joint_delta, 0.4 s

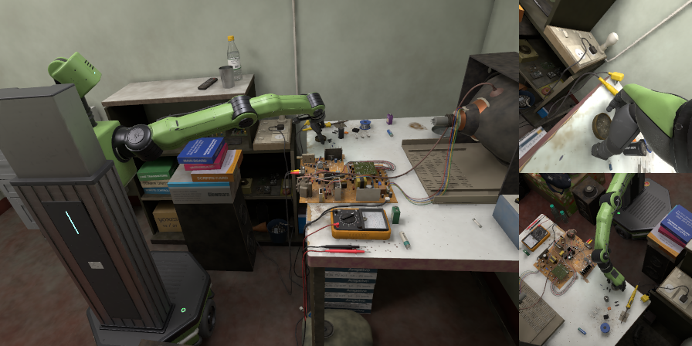R joints -54 110 30 51 93, 435 -757 764, 4 -29 -96, 99 15 0, 48, tips 14 5 124, 14 91 125, 5 45 75, -10 43 56. Torso joints 405. Camera -804 -710 1380, 83 16 -53, 12 -99 -10

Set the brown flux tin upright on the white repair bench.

R503503488519495496t498504500i501495501m500505512r500500500
